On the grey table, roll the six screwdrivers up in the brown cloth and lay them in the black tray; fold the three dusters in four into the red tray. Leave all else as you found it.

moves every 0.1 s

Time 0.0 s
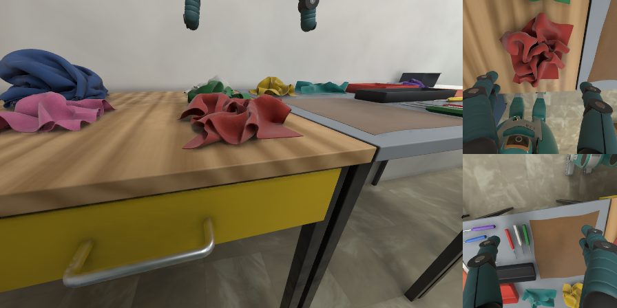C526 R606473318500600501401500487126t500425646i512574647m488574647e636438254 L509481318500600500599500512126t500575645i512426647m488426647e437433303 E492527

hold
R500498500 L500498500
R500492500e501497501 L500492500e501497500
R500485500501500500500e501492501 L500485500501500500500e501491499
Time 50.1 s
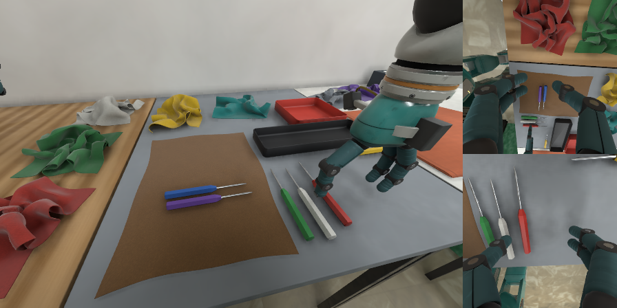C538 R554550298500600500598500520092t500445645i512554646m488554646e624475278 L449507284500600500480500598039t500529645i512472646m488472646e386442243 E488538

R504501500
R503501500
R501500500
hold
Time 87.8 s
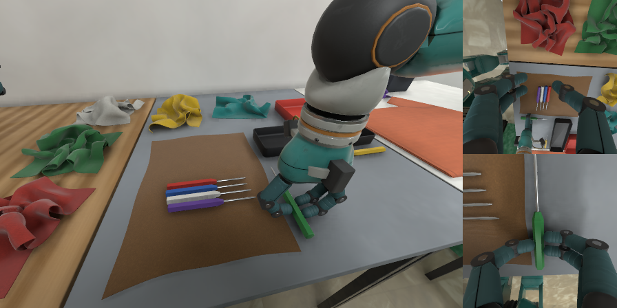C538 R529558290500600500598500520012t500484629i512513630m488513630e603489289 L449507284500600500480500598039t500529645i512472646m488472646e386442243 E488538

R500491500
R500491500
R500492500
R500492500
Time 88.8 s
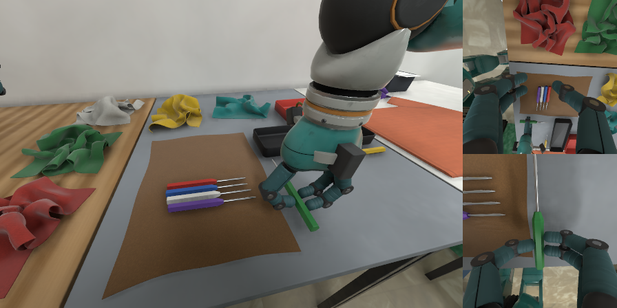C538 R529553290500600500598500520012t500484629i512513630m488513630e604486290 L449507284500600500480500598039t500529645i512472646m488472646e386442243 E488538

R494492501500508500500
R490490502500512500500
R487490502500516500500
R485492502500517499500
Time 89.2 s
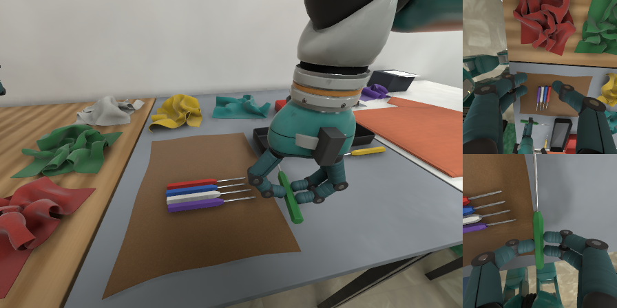C538 R525549291500600500600500503011t500485629i512513630m488512630e600486292 L449507284500600500480500598039t500529645i512472646m488472646e386442243 E488538

R485495503500517499500
R485497503500517500500
R485499503500518500500
R485500502500517500500
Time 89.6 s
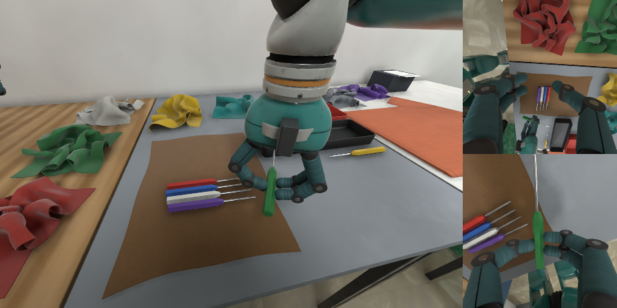C538 R518547292500600500596500473011t500485629i512513630m488512630e593489294 L449507284500600500480500598039t500529645i512472646m488472646e386442243 E488538

R485500502501517500500
R485500503501517500500
R485500503500518500500
R485500503500518500500
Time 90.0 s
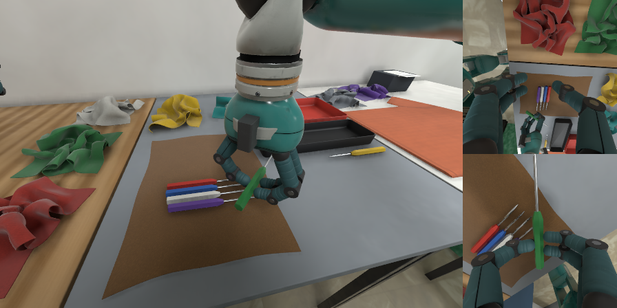C538 R512547293500600500588500452011t500485629i512513630m488512630e587491295 L449507284500600500480500598039t500529645i512472646m488472646e386442243 E488538

R485500503500517500500
R485500502500517500500
R485500502500517500500
R485500503500517500500
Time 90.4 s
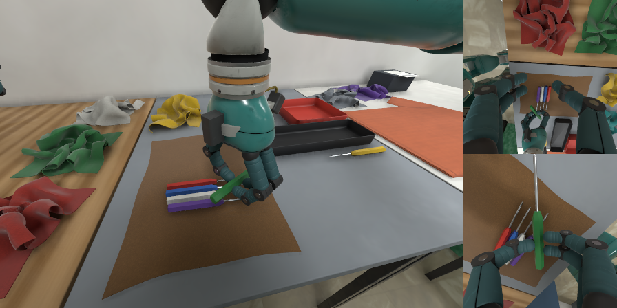C538 R505547294500600500570500428011t500485629i512513630m488512630e580494296 L449507284500600500480500598039t500529645i512472646m488472646e386442243 E488538

R486500503501517500500
R485500503501517500500
R485500503500517500500
R485500502500517500500
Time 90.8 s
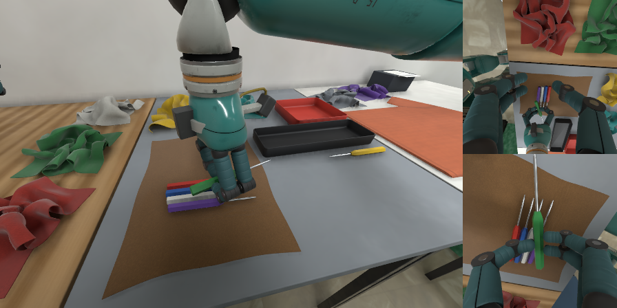C538 R498547296500600500549500413011t500485629i512513630m488512630e574496296 L449507284500600500480500598039t500529645i512472646m488472646e386442243 E488538

R486501502500518500500
R485502502500518500500
R484503501500516500500
R484506501501513500500
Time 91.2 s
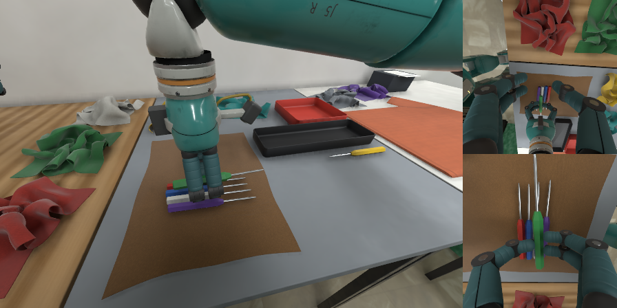C538 R491548296500600500525500403011t500485629i512513630m488512630e567498295 L449507284500600500480500598039t500529645i512472646m488472646e386442243 E488538

R484510500501510500500
R487513499500506500500
R491514498
R496512499
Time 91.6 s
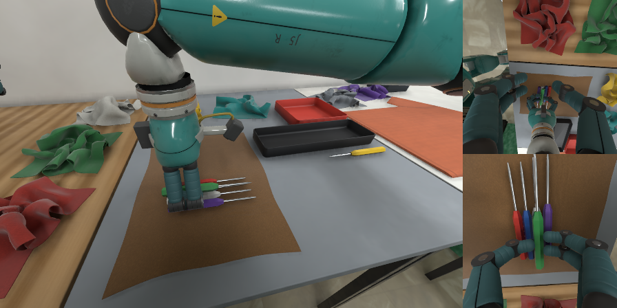C538 R487553296501600500518500402011t500485629i512513630m488512630e561500294 L449507284500600500480500598039t500529645i512472646m488472646e386442243 E488538

R499509500500500501500
R500505500
R500502500
hold
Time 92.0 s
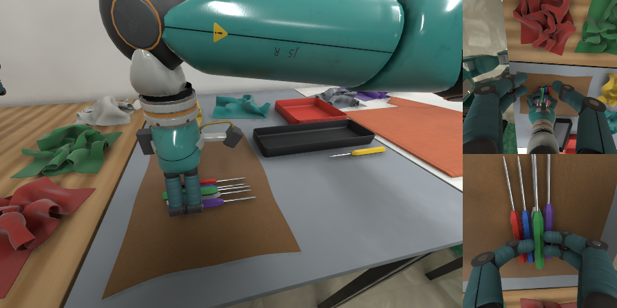C538 R486556296500600500518500402011t500485629i512513630m488512630e561502293 L449507284500600500480500598039t500529645i512472646m488472646e386442243 E488538

hold
hold
Rt500501500i500499500m500499500
Rt500499500i500501500m500501500
Rt500498500i500502500m500502500
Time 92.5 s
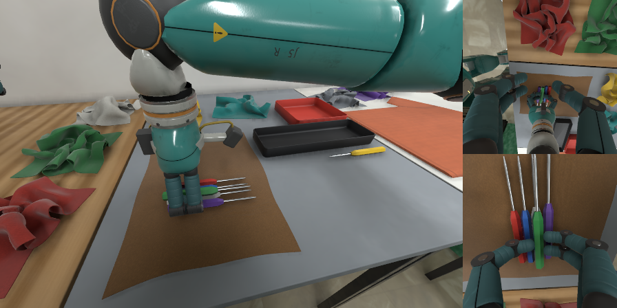C538 R486556296500600500518500402012t500484629i512513630m488513630e561502293 L449507284500600500480500598039t500529645i512472646m488472646e386442243 E488538

Rt500496500i500504500m500504500
Rt500495501i500505500m500505500
Rt500496500i500506500m500506500
Rt500497500m500505500
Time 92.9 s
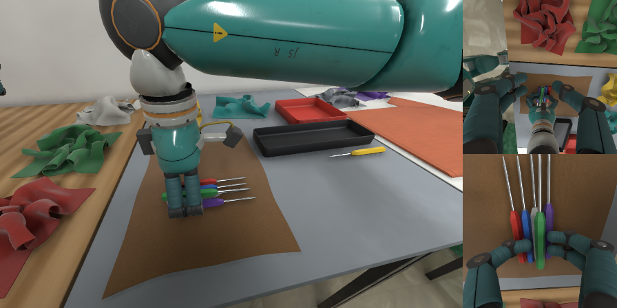C538 R486556296500600500518500402021t500479629i512518630m488517630e561502293 L449507284500600500480500598039t500529645i512472646m488472646e386442243 E488538

hold
hold
hold
hold
R501492500t500493500i500507500m500507500
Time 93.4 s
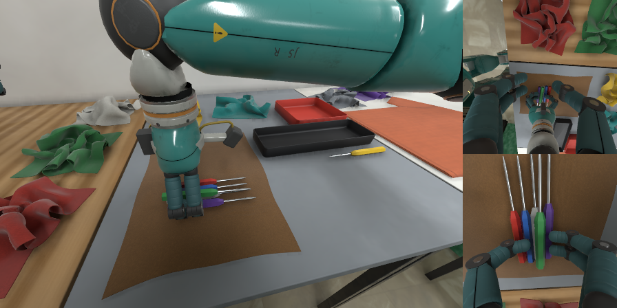C538 R486556296500600500518500402026t500478629i512521630m488521630e561502293 L449507284500600500480500598039t500529645i512472646m488472646e386442243 E488538

R502484501500498500500t500487504i500516506m500516506
R508479503500495500500t500484511i500519515m500519515
R516480506500493500500t500475516i500521514m500521514
R524484509500489500500t500478512i500520509m500520509
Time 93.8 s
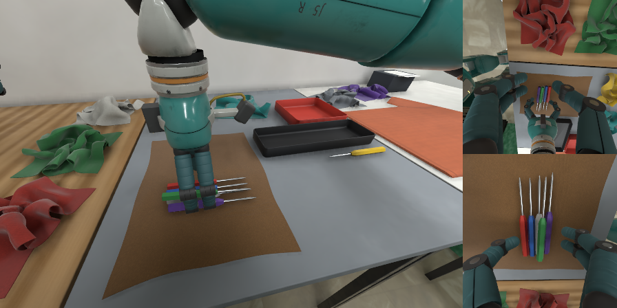C538 R491547298500600500526500403073t500454643i512544645m488544645e565498295 L449507284500600500480500598039t500529645i512472646m488472646e386442243 E488538

R529488511500485500500m500512503
R532491512500483500500m500507501
R534493512500482499500i500502500
R535495513500482499500
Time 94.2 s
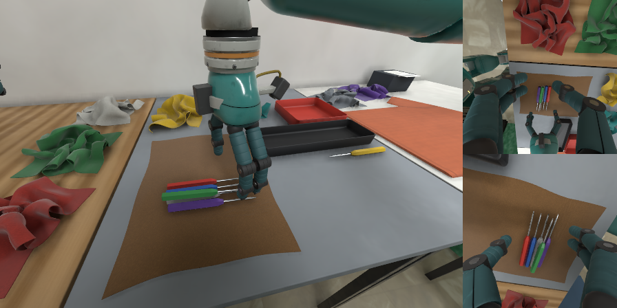C538 R505543303500600501550500414092t500445646i512554647m488554647e578492297 L449507284500600500480500598039t500529645i512472646m488472646e386442243 E488538

R535495513499483500500
R535495513499483500500
R535495513500483500500
R534497513500483500500
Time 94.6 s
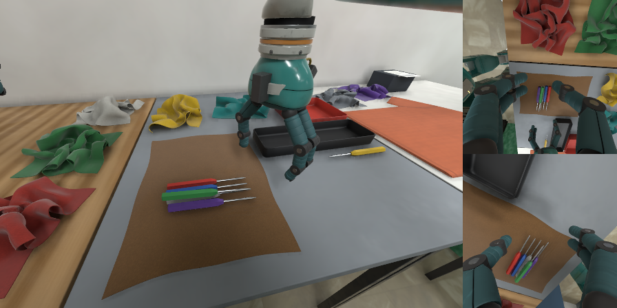C538 R519541308500600500568500427092t500445646i512554647m488554647e593487295 L449507284500600500480500598039t500529645i512472646m488472646e386442243 E488538

R533498512500482500500
R532499512500482500500
R532500512500483500500
R532501512500483500500
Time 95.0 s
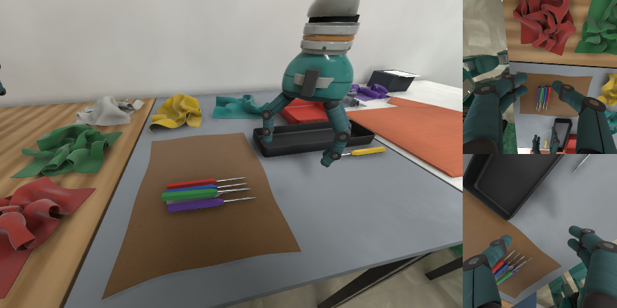C538 R535541314500600500587500450092t500445646i512554647m488554647e605483291 L449507284500600500480500598039t500529645i512472646m488472646e386442243 E488538

R533501512500482500500
R532501511500482500500
R532501511500483500500
R531501512500483500500
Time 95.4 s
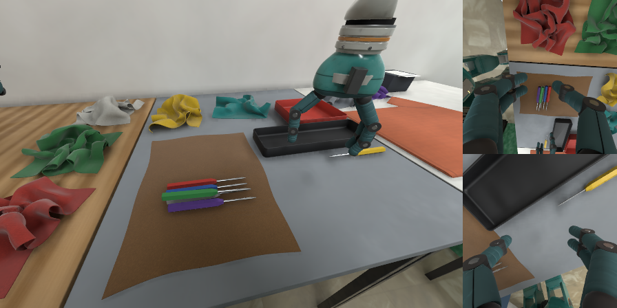C538 R549541319500600500597500475092t500445646i512554647m488554647e615479285 L449507284500600500480500598039t500529645i512472646m488472646e386442243 E488538

R531500512500482500500
R532500512500482500500
R532501512500483500500
R529503511500483500500
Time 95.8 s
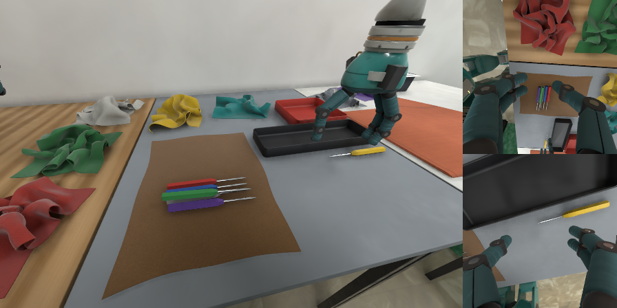C538 R563542324500600500600500501092t500445646i512554647m488554647e622475280 L449507284500600500480500598039t500529645i512472646m488472646e386442243 E488538

R527506509500483500500
R521507507500487500500
R514508505500491500500
R507510503500495500500
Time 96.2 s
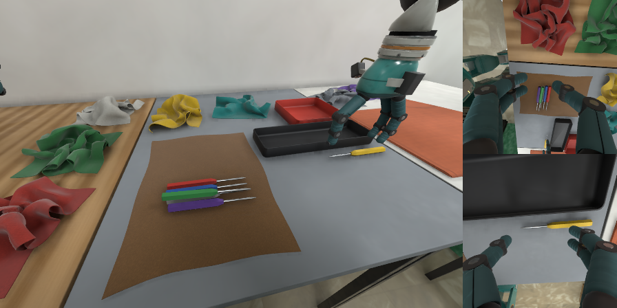C538 R570544327500600500598500518092t500445646i512554647m488554647e625474277 L449507284500600500480500598039t500529645i512472646m488472646e386442243 E488538

R502510501500497499500
R500506500
R500502500501500500500
hold
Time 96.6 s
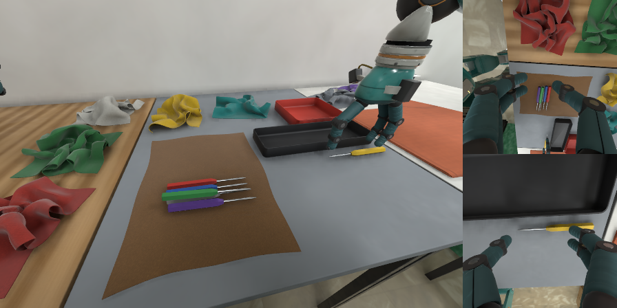C538 R571547327500600500598500520092t500445646i512554647m488554647e625475277 L449507284500600500480500598039t500529645i512472646m488472646e386442243 E488538

hold
R499502500
R499503500
R500505500
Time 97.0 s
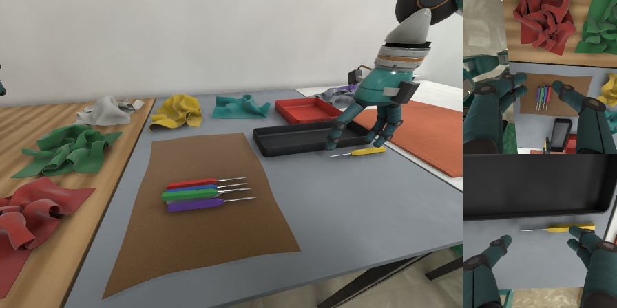C538 R571548327500600500598500520092t500445646i512554647m488554647e625475277 L449507284500600500480500598039t500529645i512472646m488472646e386442243 E488538

R500507500
R499508499
R499507499
R500507500
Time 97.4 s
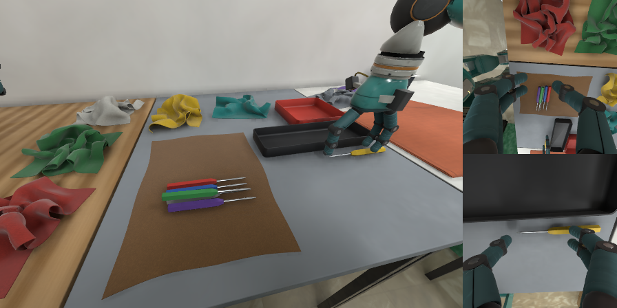C538 R571551327500600500598500520092t500445646i512554647m488554647e624477277 L449507284500600500480500598039t500529645i512472646m488472646e386442243 E488538

R500507500
R500506500
R500506500
R500506499
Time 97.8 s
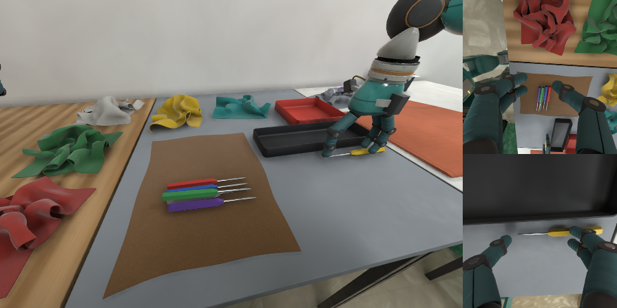C538 R567554325501600501598499520092t500445646i512554646m488554647e620479275 L445509281500600500480500598039t500529645i512472646m488472646e382444240 E488538

R500507499
Ri500499501
hold
Ri500499502
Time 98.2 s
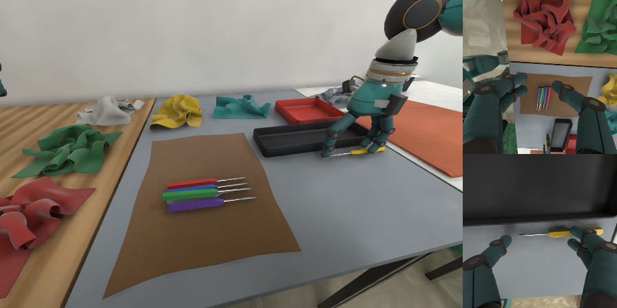C538 R571553328502600502598498520092t500445646i512555645m488554647e624478278 L449507284500600500480500598039t500529645i512472646m488472646e386442243 E488538

hold
Ri500498502
hold
R502506495
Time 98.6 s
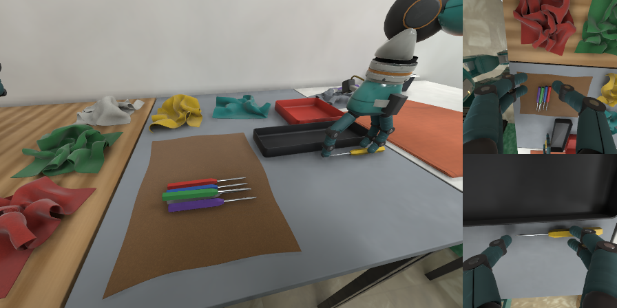C538 R570553328502600502598498521092t500445646i512555646m488554647e624478278 L449507284500600500480500598039t500529645i512472646m488472646e386442243 E488538

R502506492i500498502
R503506489
R504506486
R504506484
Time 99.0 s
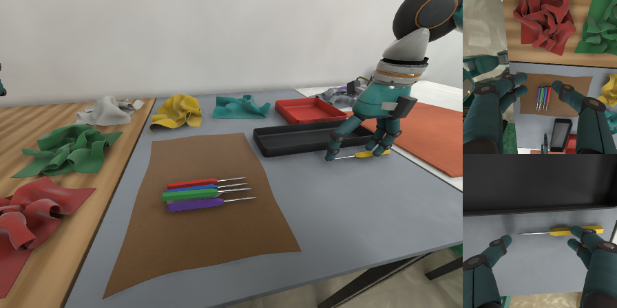C538 R572553324502600502598497521093t500445646i512557647m488554647e626477276 L449507284500600500480500598039t500529645i512472646m488472646e386442243 E488538

R503506483i500495501
R503506483
R504506484i500493501
R503506484
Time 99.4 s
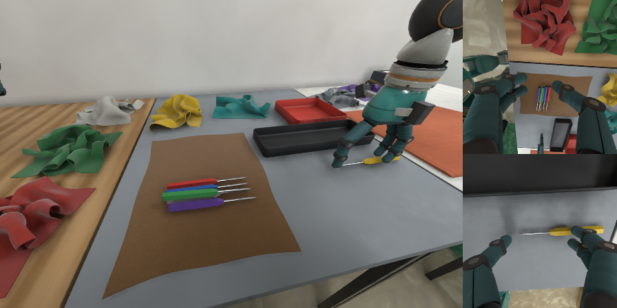C538 R573553319502600502598497521093t500445646i512556646m488554647e628476273 L449507284500600500480500598039t500529645i512472646m488472646e386442243 E488538

R503506483i500493502
R503506485i500493502
R503506487i500492502
R502506489i500492501
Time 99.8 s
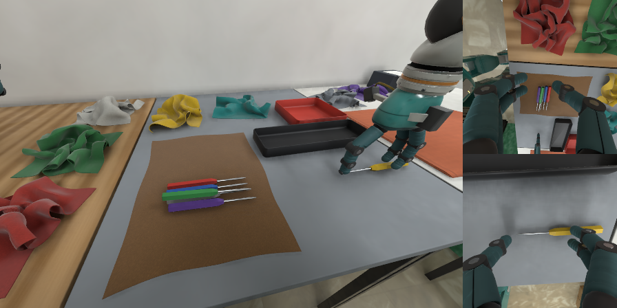C538 R574553314502600502598497521093t500445646i512556647m488554647e631474270 L449507284500600500480500598039t500529645i512472646m488472646e386442243 E488538

R501506491i500492501
R501506494i500492501
hold
R500506496
hold
Rt500501500m500498500
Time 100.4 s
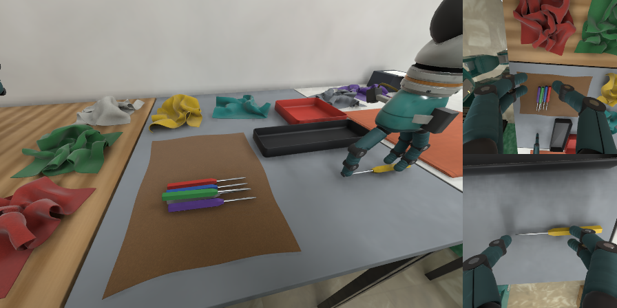C538 R574553313502600502598497521092t500445646i512554646m488554647e631474270 L449507284500600500480500598039t500529645i512472646m488472646e386442243 E488538

R500502497t500510500i500488500m500490500
R501497497497499502500t500511498i500487498m500488497
R502492500498496502500t500510497i500487495m500488493
R503488502499492502500t500506496i500487486m500487486
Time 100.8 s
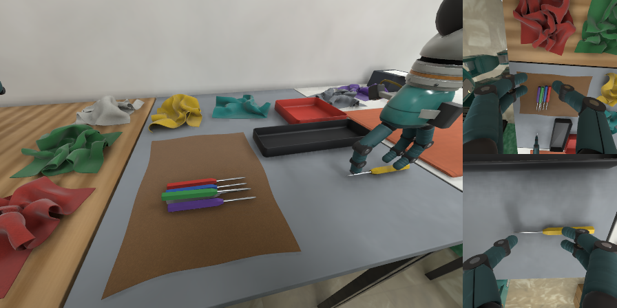C538 R575550312501600500597499525067t500456644i512540643m488540642e632472269 L449507284500600500480500598039t500529645i512472646m488472646e386442243 E488538

R503490502500488501500t500504495i500488486m500488487
R504495501500485501500t500506493i500489490m500489491
R505498501500484501500t500511488i500490496m500490496
R505500501500483500500t500511490i500494499m500494499
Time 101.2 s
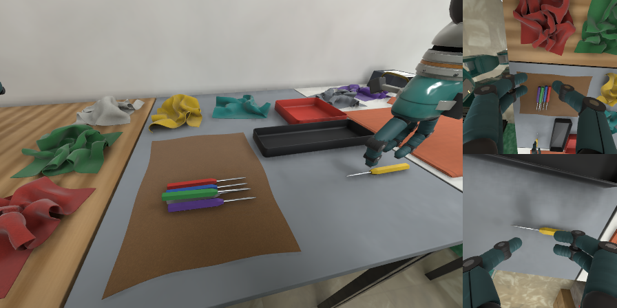C538 R576548313500600501589500546042t500467633i512526631m488526630e633470268 L449507284500600500480500598039t500529645i512472646m488472646e386442243 E488538

R505500501500483500500t500508494i500495500m500495500
R505500501499483500500t500505498i500496500m500496500
R505501501499483500500t500504500
R506501502500483500500t500504500
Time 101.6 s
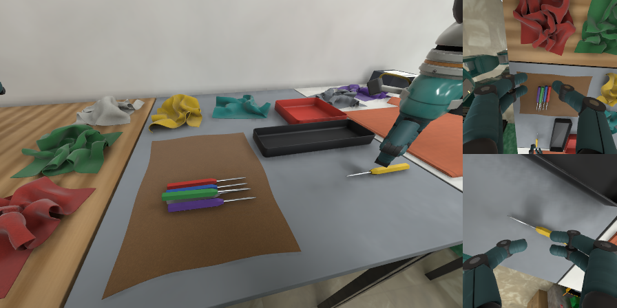C538 R578548313500600500574500568031t500474630i512522631m488522630e633469267 L449507284500600500480500598039t500529645i512472646m488472646e386442243 E488538

R506501502500483500500t500505500m500499500
R505500501500483500500t500506498i500498499m500498499
R505500501500483500500t500500499i500499500m500500501
R505500501500483500500t500502499i500497499m500497499
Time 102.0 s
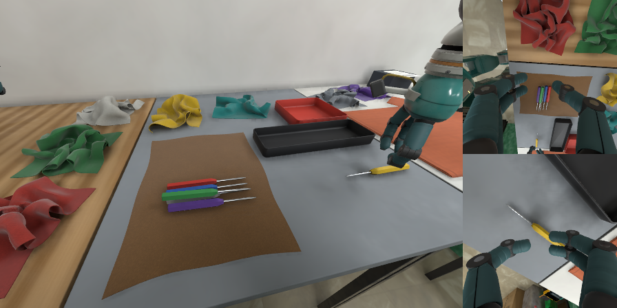C538 R581548314500600500554500584026t500478628i512520630m488521630e634468266 L449507284500600500480500598039t500529645i512472646m488472646e386442243 E488538

R505501501500483500500t500500501i500501500m500501500
R505501501500483500500m500501500
R506500501500483500500i500501501
R506500501500483500500
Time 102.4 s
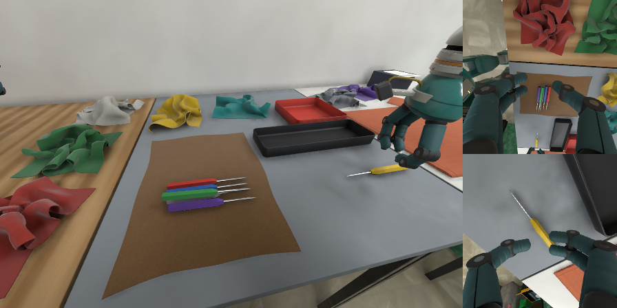C538 R583548315500600500530500595026t500478629i512521631m488521630e635467265 L449507284500600500480500598039t500529645i512472646m488472646e386442243 E488538

R505500502500483500500
R505501502500483500500
R505500501500483500500e500495500
R505500501500483500500
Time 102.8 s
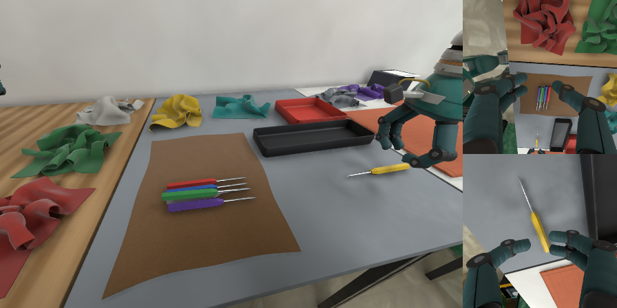C538 R585548315500600500505500600026t500478629i512521631m488521630e635465265 L449507284500600500480500598039t500529645i512472646m488472646e386442243 E488538

R505502501500483500500
R505505501499483500500
R503506501499486500500
R502507500500491500500
